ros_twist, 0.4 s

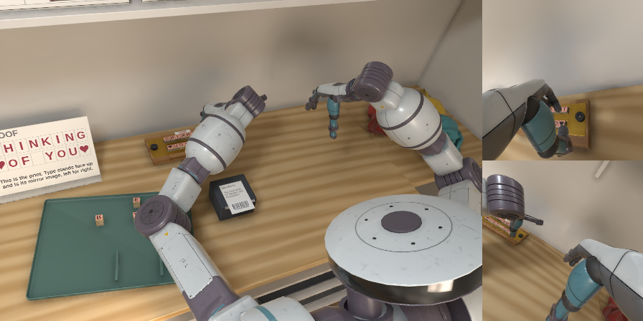R 720 -283 245, 0 0 -100, 100 0 0, 119, tips 21 -14 152, 30 130 154, 6 130 155. L 927 -4 75, 5 3 -100, -86 -51 -6, 20, tips 24 -30 133, 25 -86 135, 8 -54 93. Base. Camera -13 418 1018, 60 -35 -72, -39 -91 12

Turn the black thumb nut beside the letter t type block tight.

right_twist: {linear: {x: 0.000, y: 0.000, z: 0.000}, angular: {x: 0.00, y: 0.00, z: 0.00}}
right_gripper: {position: 0.119}
right_thumb: {thumb_x: 0.000, thumb_y: 0.000, thumb_z: 0.000}
right_index: {index_x: 0.000, index_y: 0.000, index_z: 0.000}
right_middle: {middle_x: 0.000, middle_y: 0.000, middle_z: 0.000}
left_twist: {linear: {x: 0.045, y: -0.043, z: -0.031}, angular: {x: 0.00, y: -0.02, z: 0.14}}
left_gripper: {position: 0.020}
left_thumb: {thumb_x: 0.000, thumb_y: 0.000, thumb_z: 0.000}
left_index: {index_x: 0.000, index_y: 0.000, index_z: 0.000}
left_middle: {middle_x: 0.000, middle_y: 0.000, middle_z: 0.000}
cmd_vel: {linear: {x: 0.000, y: 0.000}, angular: {z: 0.000}}
